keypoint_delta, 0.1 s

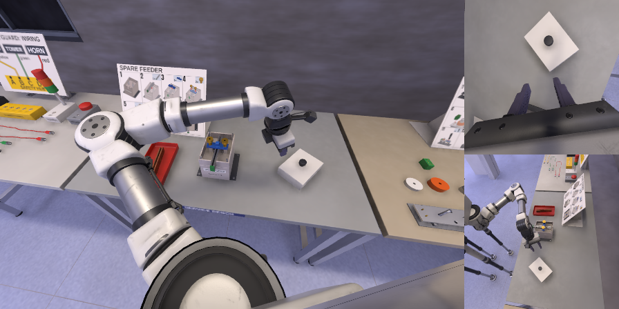R 159 419 403, 27 93 26, 30 17 -94, 46. Base. Camera 583, 0 75 66, 100 0 0

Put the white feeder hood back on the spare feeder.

R541529485503493511537482526 B500500500
